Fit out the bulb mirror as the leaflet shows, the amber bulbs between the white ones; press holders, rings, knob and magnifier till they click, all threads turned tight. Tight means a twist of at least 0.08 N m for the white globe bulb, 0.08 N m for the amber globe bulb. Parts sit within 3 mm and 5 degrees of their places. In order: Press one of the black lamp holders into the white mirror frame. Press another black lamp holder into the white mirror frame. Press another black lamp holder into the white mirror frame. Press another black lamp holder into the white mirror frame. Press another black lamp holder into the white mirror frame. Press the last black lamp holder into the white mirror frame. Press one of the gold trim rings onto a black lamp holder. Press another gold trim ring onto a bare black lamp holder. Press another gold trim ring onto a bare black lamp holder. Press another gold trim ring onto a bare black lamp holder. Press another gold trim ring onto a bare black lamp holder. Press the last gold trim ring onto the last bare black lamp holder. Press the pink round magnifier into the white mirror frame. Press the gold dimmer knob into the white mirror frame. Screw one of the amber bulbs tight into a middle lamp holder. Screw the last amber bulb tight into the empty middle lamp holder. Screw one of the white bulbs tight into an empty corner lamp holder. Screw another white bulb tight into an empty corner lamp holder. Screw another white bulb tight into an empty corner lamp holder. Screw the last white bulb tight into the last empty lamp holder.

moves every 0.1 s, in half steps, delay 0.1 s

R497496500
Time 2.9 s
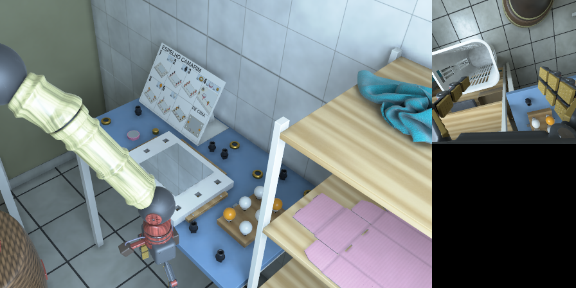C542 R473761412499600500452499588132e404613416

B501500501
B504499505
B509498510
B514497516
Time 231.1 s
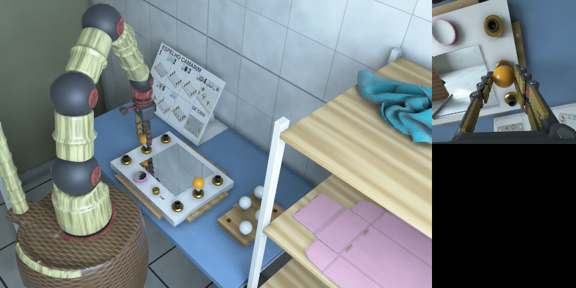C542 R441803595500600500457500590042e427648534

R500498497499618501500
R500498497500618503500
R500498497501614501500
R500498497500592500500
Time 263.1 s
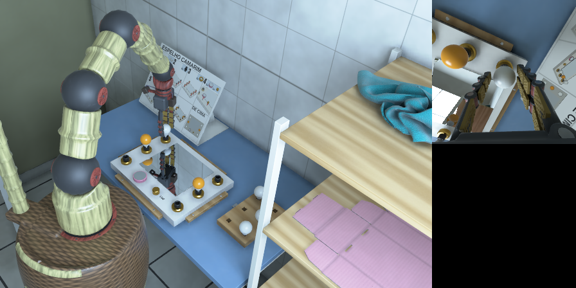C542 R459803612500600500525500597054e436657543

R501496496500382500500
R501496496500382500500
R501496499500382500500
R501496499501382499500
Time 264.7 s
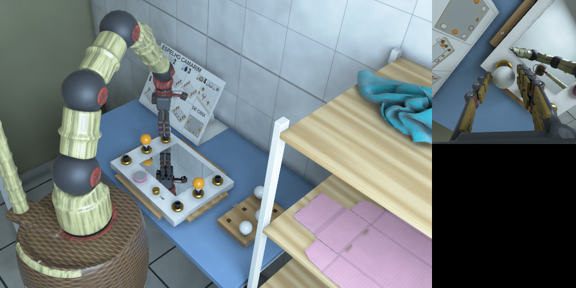C542 R459803612500600499502499400054e436657543

hold
R501498499500500500484
hold
hold
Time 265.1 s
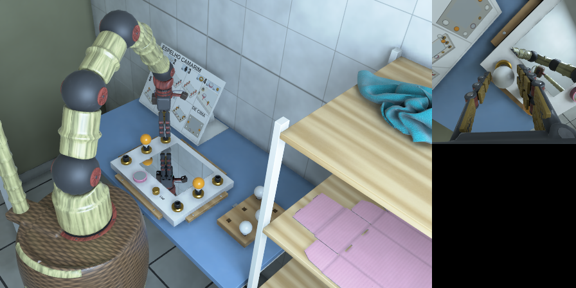C542 R459802612500600500504500400054e436657543

hold
hold
hold
hold
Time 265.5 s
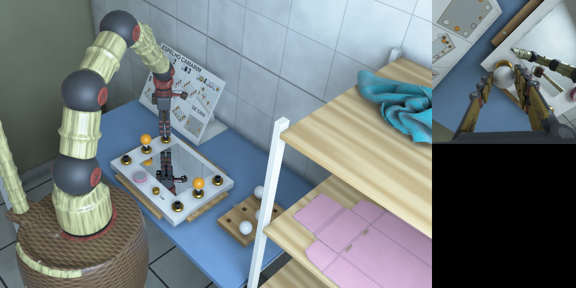C542 R459803612500600500504500400043e436657543

hold
R501496496500504500496
R501498496501538501500
R501498496501584501500
R500498497500610500500
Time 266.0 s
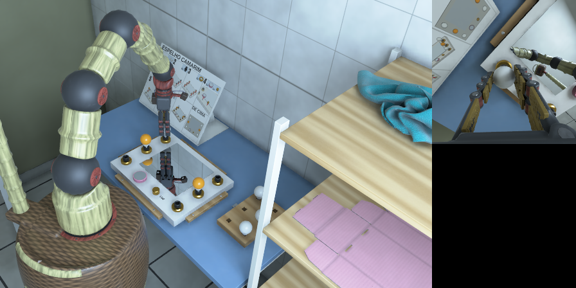C542 R459803612500600500483500401042e436657543

R500500497500616500500
R500500497501616501500
R501498496501616501500
R501498496500616500500
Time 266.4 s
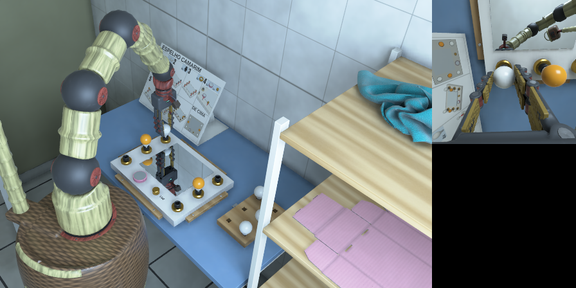C542 R459803612500600500420500440042e436657543

R501498496500616500500
R501498496500616500500
R503498497501616501500
R503498497500616500500
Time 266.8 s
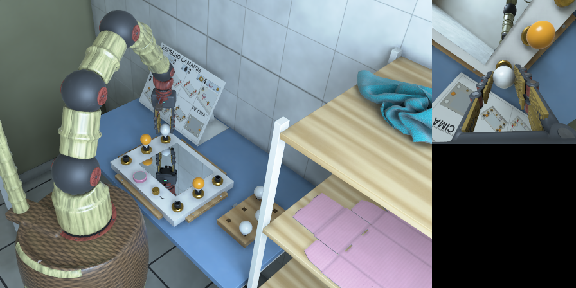C542 R459803612500600500402500522042e436657543

R503498497500616500500
R501498496500614500500
R501498496500616500500
R500498497500616500500
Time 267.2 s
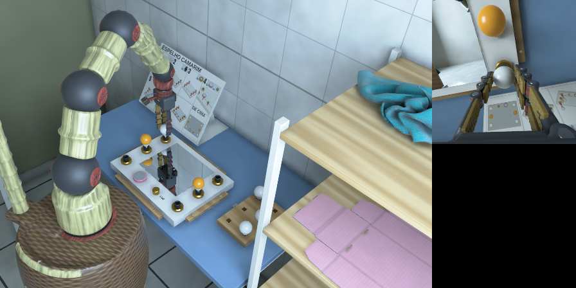C542 R459803612500600500463500593042e436657543

R500498497500616500500
R500498497499616501500
R501498496500614503500
R501498496501596501500
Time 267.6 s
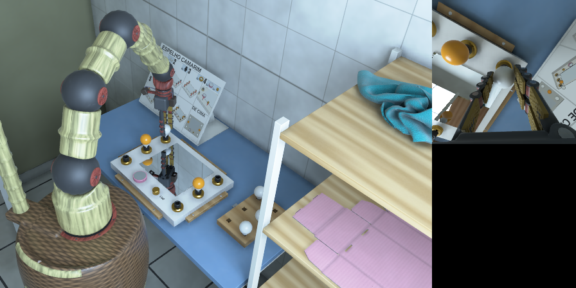C542 R459803612500600500548500588042e436657543

R501498496500572500500
R500498497500558500500
R500498497500554500500
R500498497500538500500
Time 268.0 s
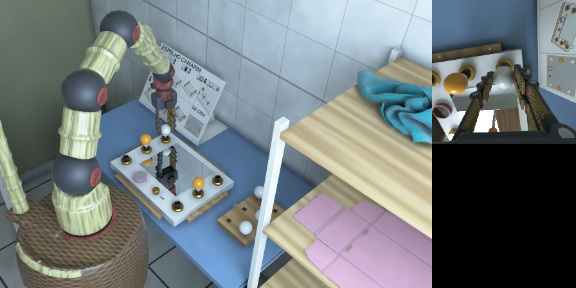C542 R459803612500600500583500556042e436657543

R501498499500518500505
hold
hold
hold
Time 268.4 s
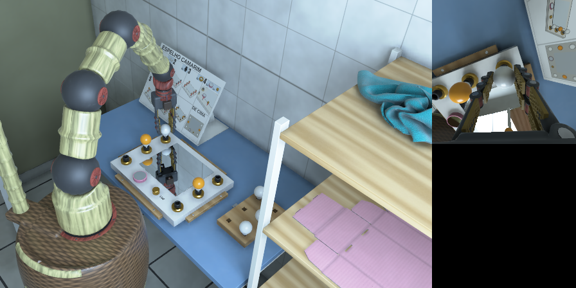C542 R459803612500600500591500541042e436657543

hold
hold
R501498496500500500522
hold
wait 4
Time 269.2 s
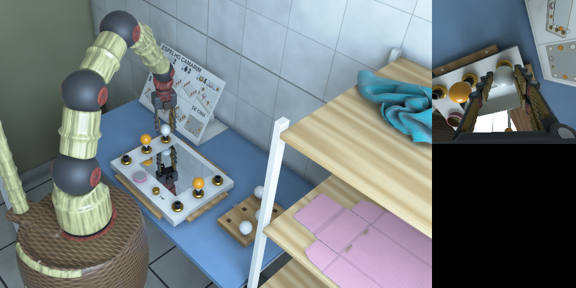C542 R459803612500600499591500541047e436657543

hold
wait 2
R501496499
hold
hold
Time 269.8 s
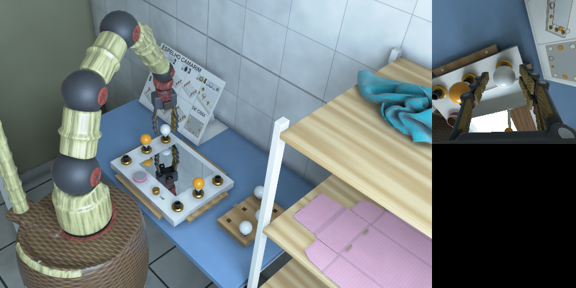C542 R459803612500600499591500541064e436657543

R500476497501496501500
R501456496501490501500
R505446494501488499500
R515452487500488500500
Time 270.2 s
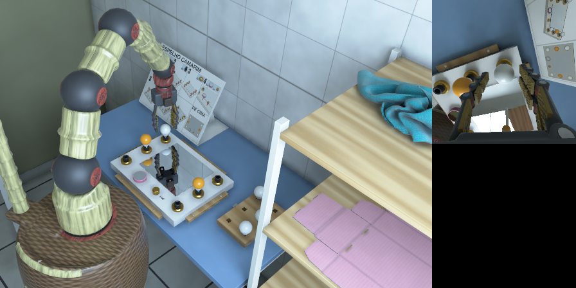C542 R460798612500600500589500545064e436655541

R538466470500490500500
R563480449500490500500
R578490435500488500500
R585492431500488500500
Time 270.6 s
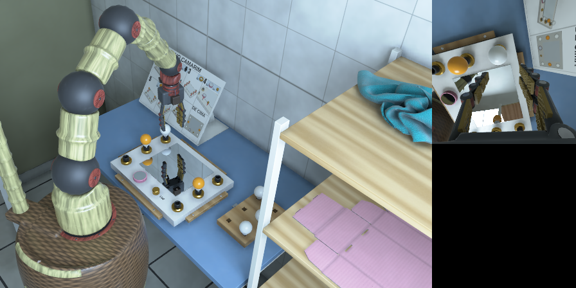C542 R469792604500600501585500552064e438650535

R585496431499488499500
R585498431499488499500
R585500431499488499500
R586500429499490499500
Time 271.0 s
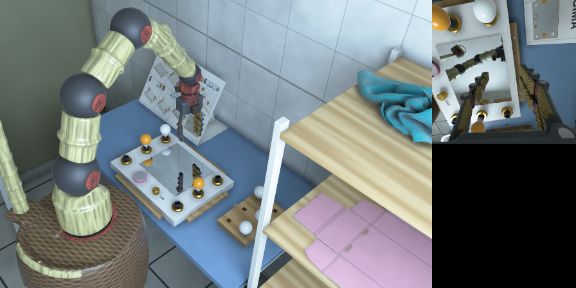C542 R487792589499600501580500560064e447647527

R586500429499490499500
R585500431499488499500
R583502430499488499500
R583502430499488499500
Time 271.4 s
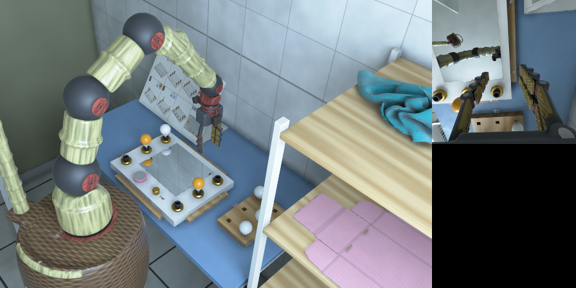C542 R505792574499600501575500567064e456647520

R583502430499488499500
R583502432500490497500
R583504432498490496500
R582504431497488497500
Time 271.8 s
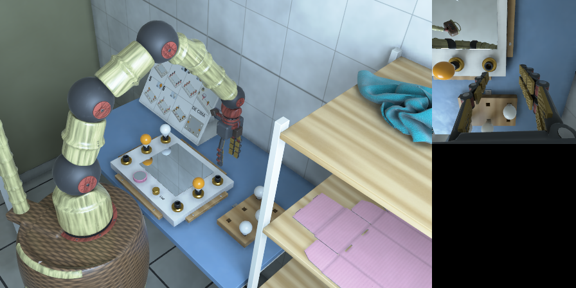C542 R524794559499600501569500573064e465649513

R582504431499488499500
R582502434499488499500
R578502435500488497500
R571502440500490497500
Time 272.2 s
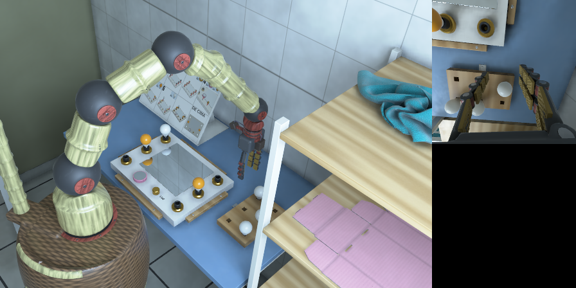C542 R542795545499600500562500579064e475652507

R554502452499490499500
R535500467499490499500
R518498484500492497500
hold
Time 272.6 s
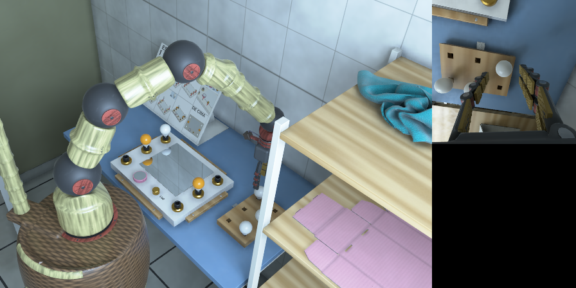C542 R553796536499600501556500583064e482656502

R497496500499500499500
hold
hold
hold
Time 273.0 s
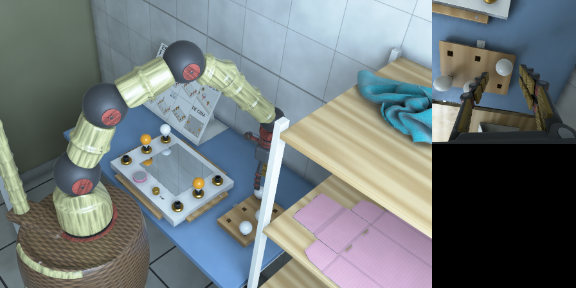C542 R553796536499600500555500583064e483656502

hold
R496494499
R494492500
hold
hold
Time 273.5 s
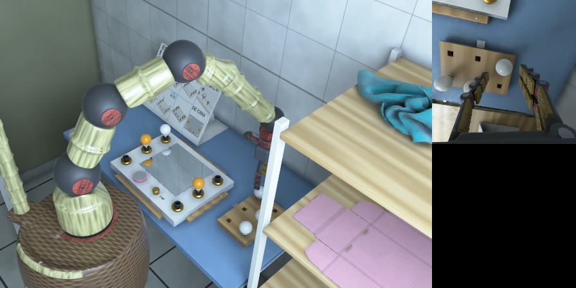C542 R553796536499600500555500583064e482656502

hold
R499522499
R497546500
R496554499
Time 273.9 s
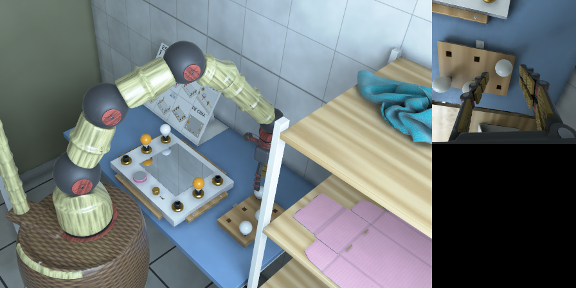C542 R552801536499600500555501583064e484659503

R497546500
R496536499
R494528497
R499514499
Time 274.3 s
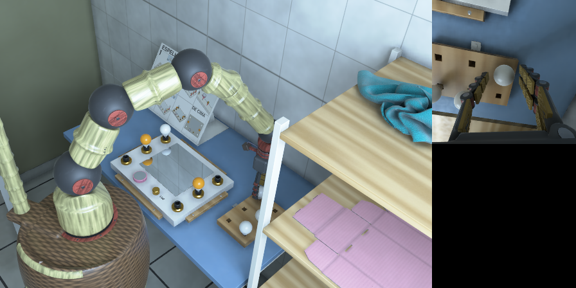C542 R552809536499600500555501583064e487663505

hold
R499496499
hold
R496496499501500499476
hold
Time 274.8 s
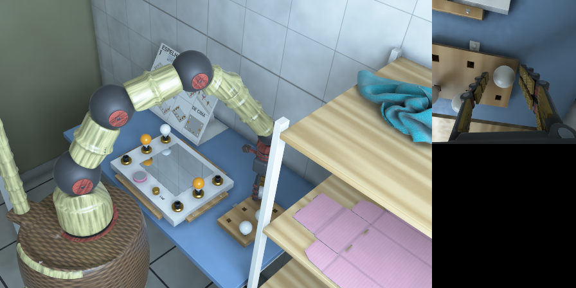C542 R552811536499600500555500583064e488664505

R499496499
R499496499
hold
hold
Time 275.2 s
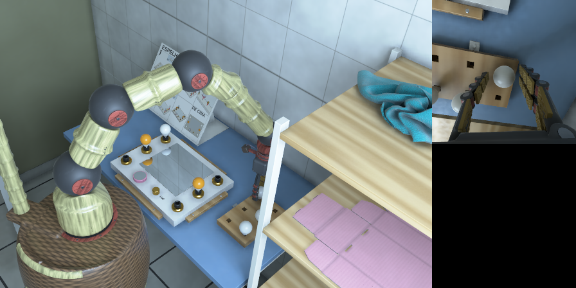C542 R552811536500600500555500583062e488664505

hold
hold
R499494499500498500500
R499484499500486500500
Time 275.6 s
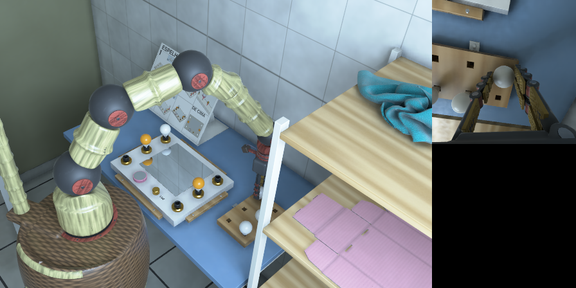C542 R552811536500600500555500583042e488664505

R497472500499472499497
R496464499499466499500
R492462500500466500500
R482462505500466500500
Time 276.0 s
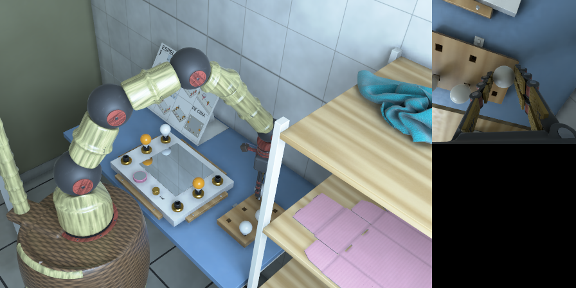C542 R552807536500600500540500592042e486661504

R471462511500464500500
R457466518500464500500
R446468524500466500500
R439472526499466501500
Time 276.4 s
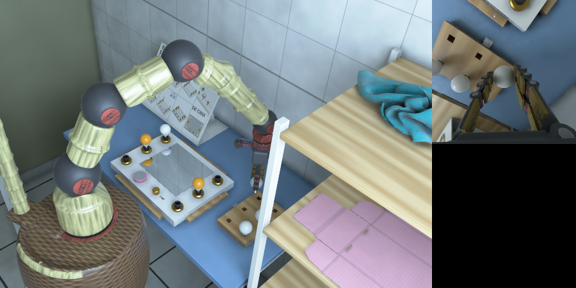C542 R547799538500600500515500599042e480656504

R439474526499466501500
R440478524500466500500
R439480526500466500500
R436484523499466501500
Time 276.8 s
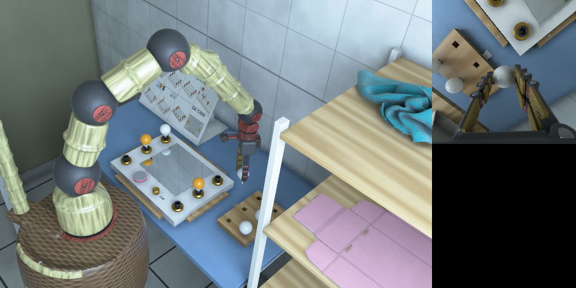C542 R534794544501600500489500599042e472649506

R437486524500466503500
R439490526501466501500
R443494524500466500500
R451502521500466500500
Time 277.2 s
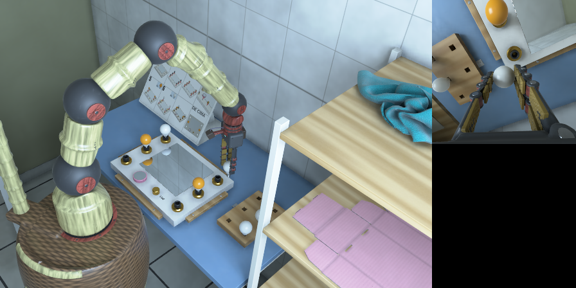C542 R521792550500600500464500593042e464645507

R461508513501466501500
R478512507501466501500
R489512503500468500500
R496508499499480501500
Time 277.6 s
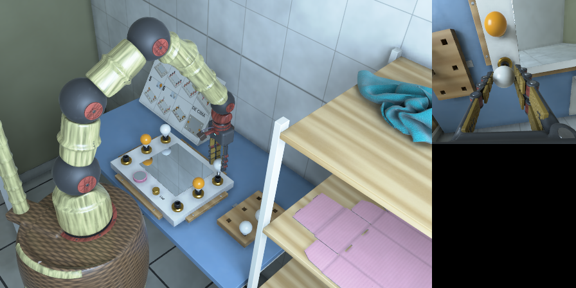C542 R513794553500600500441500581042e461645509

R499500499
hold
R499496499501500499500
hold
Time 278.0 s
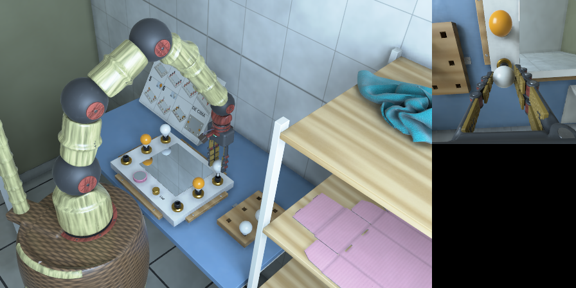C542 R513796553499600500434500575042e461646510

hold
R497500500
R499504501
R499506501
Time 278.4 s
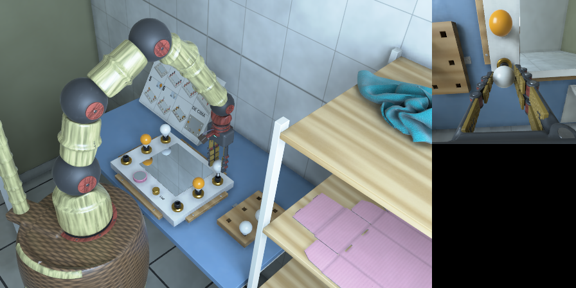C542 R513796554500600500434500575042e461646510

R499506499
R497508497
R499508499
R499508499
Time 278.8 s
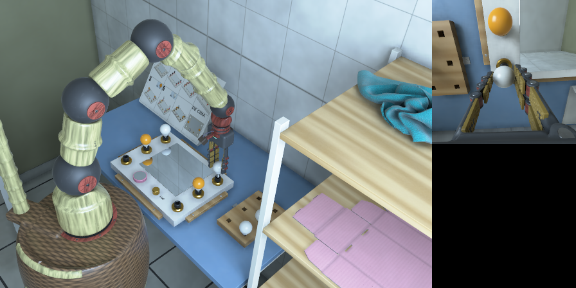C542 R513798554500600500434500575042e462647511

R499506499
R496508499
R497510497
R499502499
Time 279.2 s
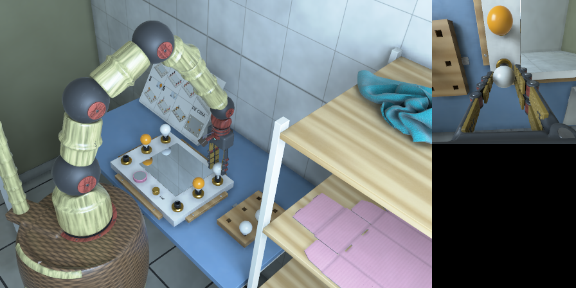C542 R513800554500600500434500575042e463649512

R497500497
hold
hold
R497500497500546500500
R497500497500594500500
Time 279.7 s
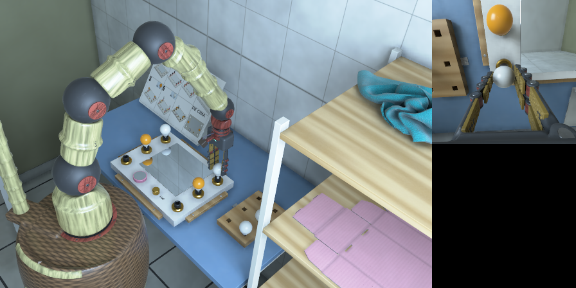C542 R513801554500600500434500575042e463649512

R497500497501612501500
R497500497501612501500
R497500497501614501500
R497500497501614501500
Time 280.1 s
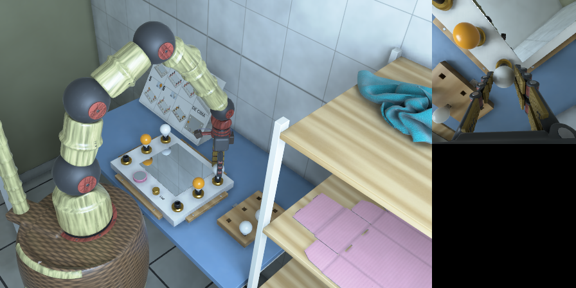C542 R514801554500600500503500600042e464649512

R497500497501614501500
R496500499500614500500
R496500499500614500500
R497500497501614501500
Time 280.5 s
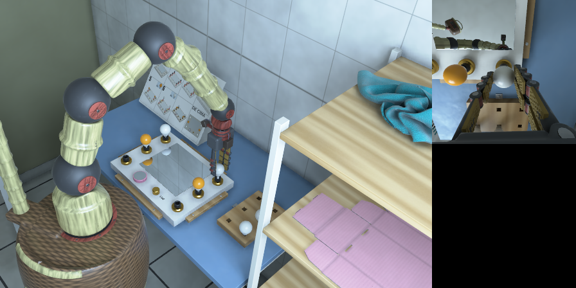C542 R513801554500600500577500564042e464649512

R497500497503614500500
R497500497500612500500
R496500499500612500500
R496500499500606500500
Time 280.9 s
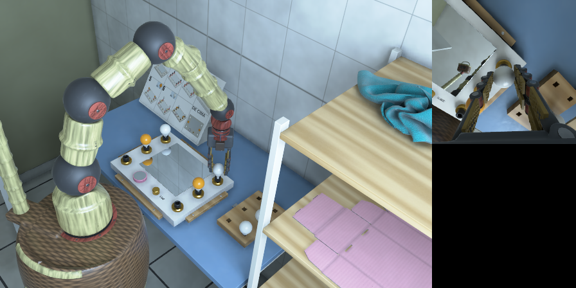C542 R513801554500600500599500486042e464649512

R497500497501568501500
hold
R497500497500504500500
hold
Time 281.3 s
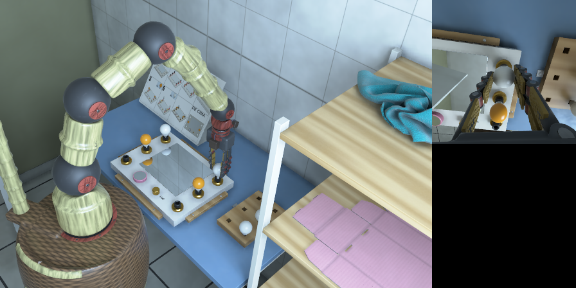C542 R513801554500600500580500440042e464649512

hold
R499496499
hold
hold
hold
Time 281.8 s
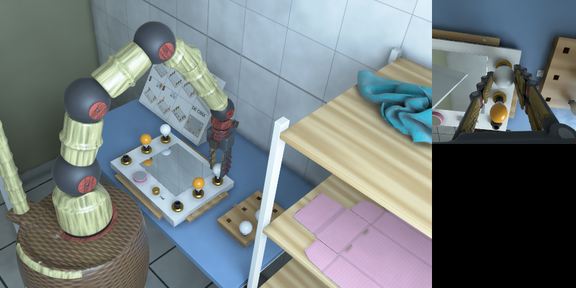C542 R514801554500600500580500439042e464649512

R499496499500500500512
hold
hold
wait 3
R496498499500496500500
